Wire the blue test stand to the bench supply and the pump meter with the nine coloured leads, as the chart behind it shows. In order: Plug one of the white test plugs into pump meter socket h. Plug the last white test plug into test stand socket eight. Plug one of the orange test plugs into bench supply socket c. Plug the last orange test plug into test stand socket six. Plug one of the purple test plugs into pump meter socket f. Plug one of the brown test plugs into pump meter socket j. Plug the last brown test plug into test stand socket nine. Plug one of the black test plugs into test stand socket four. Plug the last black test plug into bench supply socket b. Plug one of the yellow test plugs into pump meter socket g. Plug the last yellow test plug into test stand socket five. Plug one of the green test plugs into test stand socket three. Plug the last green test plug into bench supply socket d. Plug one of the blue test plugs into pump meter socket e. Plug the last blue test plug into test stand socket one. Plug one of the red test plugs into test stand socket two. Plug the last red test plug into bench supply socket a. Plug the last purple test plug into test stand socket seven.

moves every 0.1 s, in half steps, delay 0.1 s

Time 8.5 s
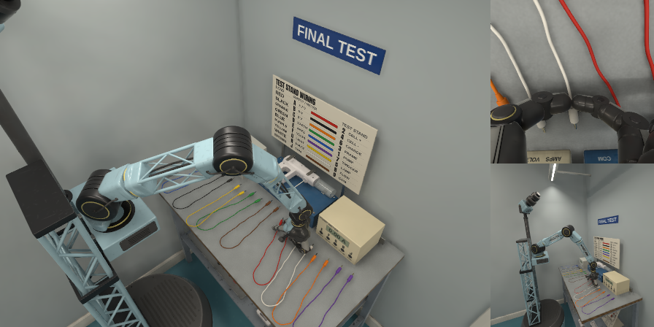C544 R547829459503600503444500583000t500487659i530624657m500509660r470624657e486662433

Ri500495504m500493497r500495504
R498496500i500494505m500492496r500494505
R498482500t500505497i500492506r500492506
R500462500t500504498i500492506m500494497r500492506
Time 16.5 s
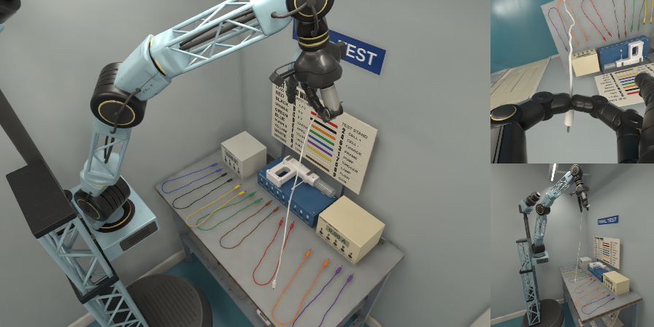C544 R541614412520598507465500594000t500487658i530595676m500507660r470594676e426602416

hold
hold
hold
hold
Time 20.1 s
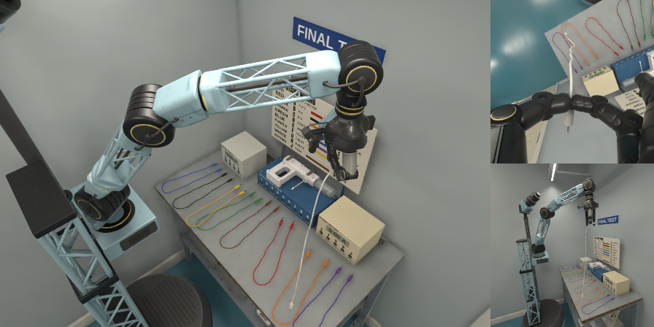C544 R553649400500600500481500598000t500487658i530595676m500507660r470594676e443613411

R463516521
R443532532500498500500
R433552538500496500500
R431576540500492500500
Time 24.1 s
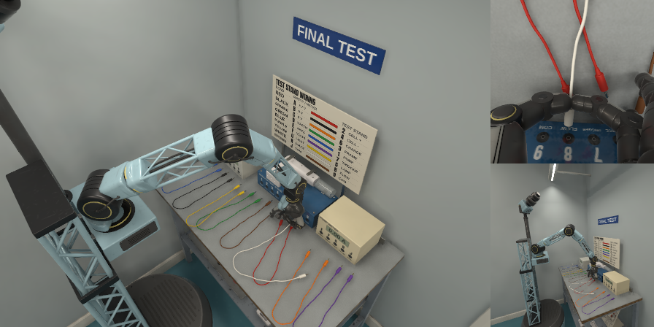C544 R542823485501600501434500575000t500487658i530595676m500507660r470594676e485661445

hold
hold
hold
hold
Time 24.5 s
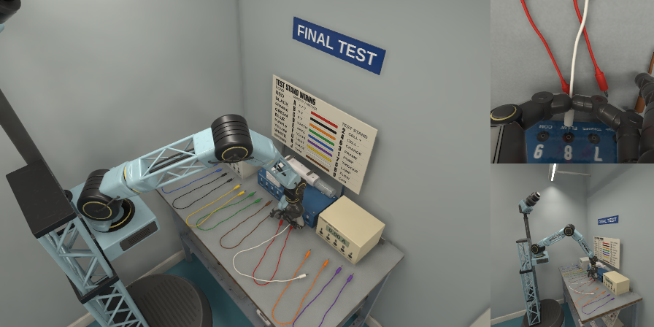C544 R542823485502600501434500575000t500487658i530595676m500507660r470594676e485660444

R500482500
R500462500
R502430496
R506410490
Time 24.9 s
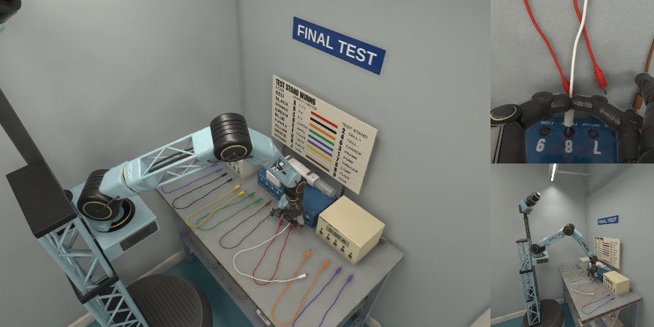C544 R542819485502600501434500575000t500487658i530595676m500507660r470594676e484658444

R517404473
R529418455
R544446433
R553472416
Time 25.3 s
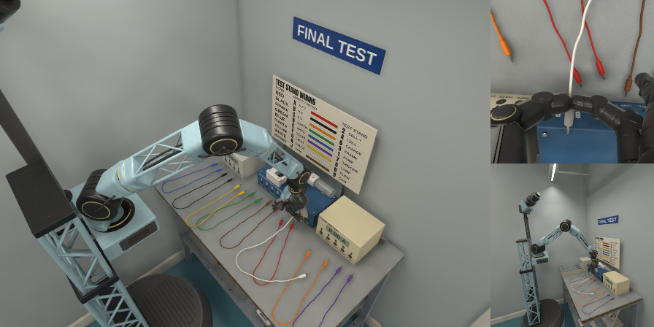C544 R545801480502600501434500575000t500487658i530595676m500507660r470594676e478647437

R559492404
R561498402500502500500
R561498404
R561500404
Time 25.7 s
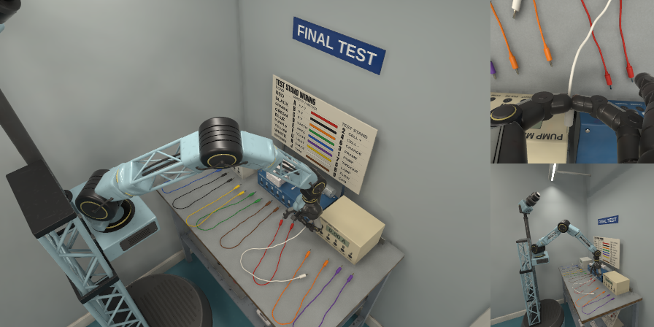C544 R557798462501600501435500576000t500487658i530595676m500507660r470594676e479650425

R563504404
R559510406
R551526418
R540546437
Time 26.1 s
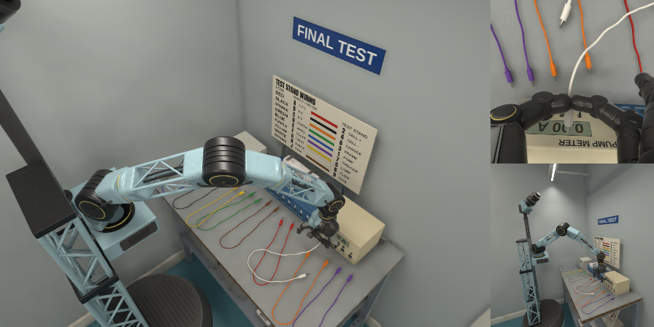C544 R570798442501600502435499576000t500487658i530595676m500507660r470594676e482658414

R527574463
R518590487
R520588511
R527570525
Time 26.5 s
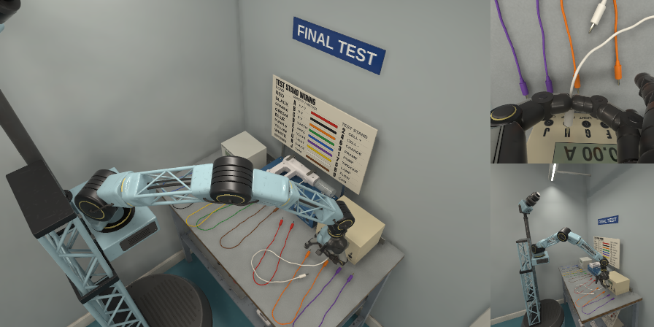C544 R576812433501600502435499576000t500487658i530595676m500507660r470594676e487672411

R527544527
R521522519
R510506510
R502502504
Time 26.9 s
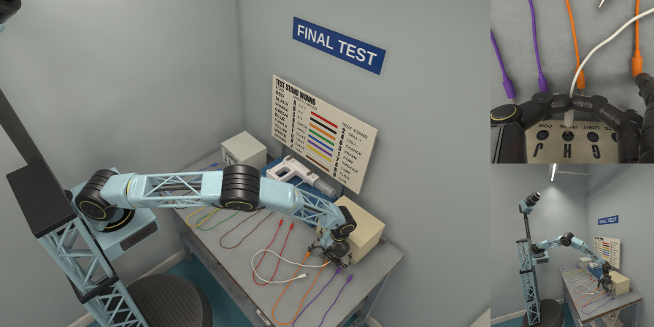C544 R581822437501600501435500576000t500487658i530595676m500507660r470594676e491683415

hold
Rt500506497m500491495r500500501
hold
R504498500498496500500t500505497m500492496
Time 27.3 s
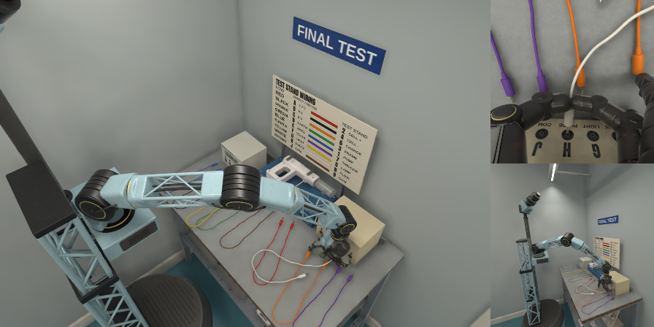C544 R582822438501600501435500576000t500487658i530595676m500507660r470595676e491683415

R506498502498494500500
R508502504500494500500m500493496
R506506506
R506506506t500504497
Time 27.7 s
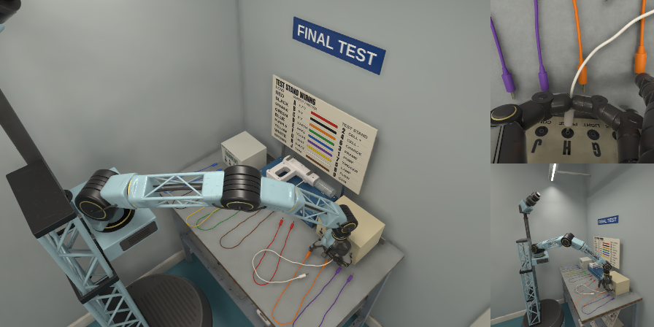C544 R583823438501600501432500574000t500487658i530595676m500507660r470594677e491684416

R506506506
R504504506
R504502506
R504496506t500505497
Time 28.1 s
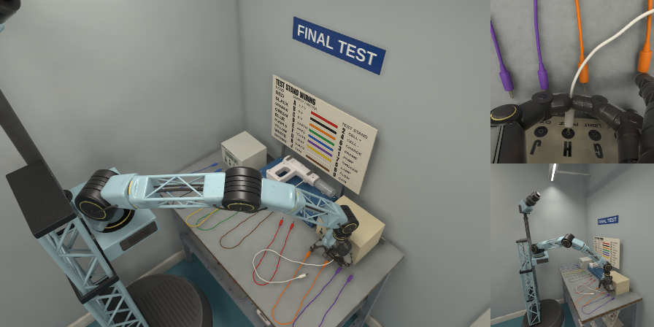C544 R584824439501600501432500574000t500487658i530595676m500507660r470594677e492686417

R504492506m500492495
R504488506t500506497
R504488506
R504490506
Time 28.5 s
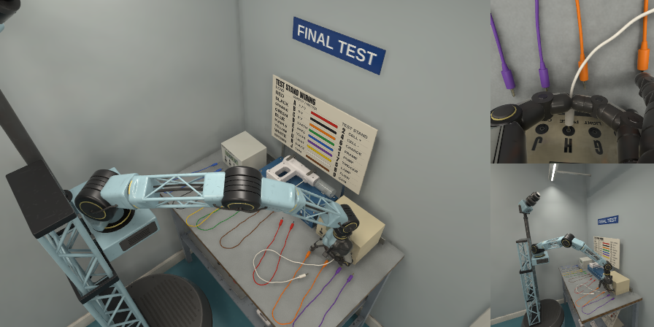C544 R584822439501600501433500574000t500487658i530595676m500507660r470594677e492686417

R504492506
R504494506
R504494506
hold
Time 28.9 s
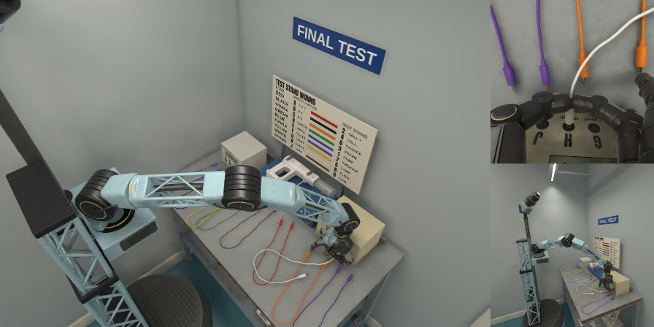C544 R585821440501600501432500574000t500487659i530595676m500508661r470594677e492685417

hold
hold
R504498506502498496500
R506498508504496494500
R508498508504494494500
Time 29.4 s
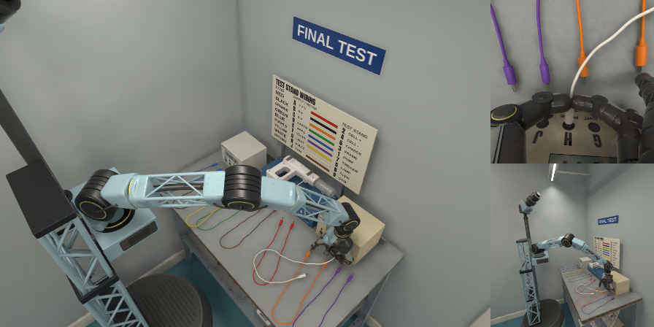C544 R585821440502600501432500574000t500487659i530595676m500508661r470594677e492685417

R510498510506492496500
R512498512506492494500
R500500500500500500500
hold
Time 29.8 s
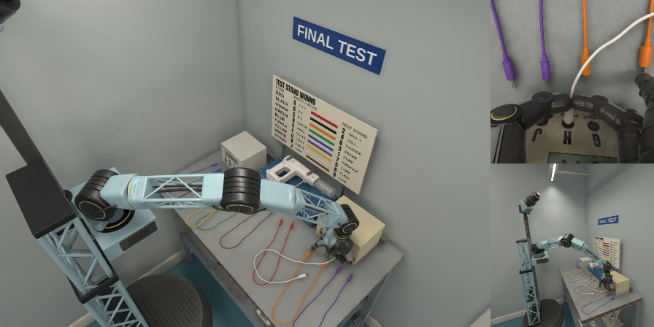C544 R586821440504600504429500570000t500488659i530595676m500508661r470594677e491685414

hold
hold
hold
R500500500
